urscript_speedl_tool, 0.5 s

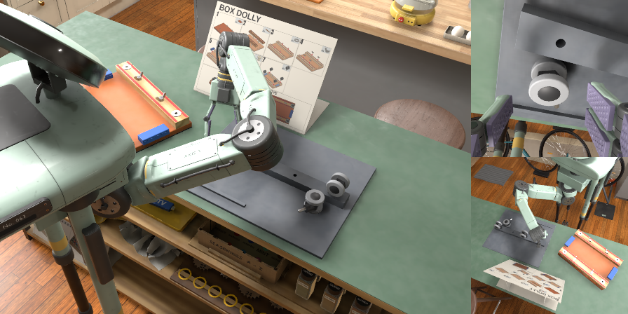R -18 917 1040, -12 89 -43, 96 0 -26, 69. Base. Camera 1894, 2 69 72, 100 -2 0

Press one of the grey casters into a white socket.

speedl(in_tool([0.002, -0.001, 0.096, 0.00, 0.00, 0.00]), a=5)
rq_move(107)
set_base([0.000, 0.000, 0.000])
